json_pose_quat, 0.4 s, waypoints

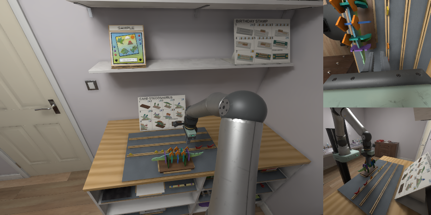R 544 -90 989, 0 0 -100, 100 0 0, 15. Base. Camera 21 139 1603, 83 -10 -55, -12 -99 0
{"arm": {"position": [0.544, -0.090, 0.989], "rotation": [0.001, -0.707, -0.707, 0.001], "gripper": 0.015}, "base": [0.000, 0.000, 0.000]}

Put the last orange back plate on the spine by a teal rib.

{"arm": {"position": [0.589, -0.117, 0.906], "rotation": [-0.001, -0.707, -0.707, 0.000]}}
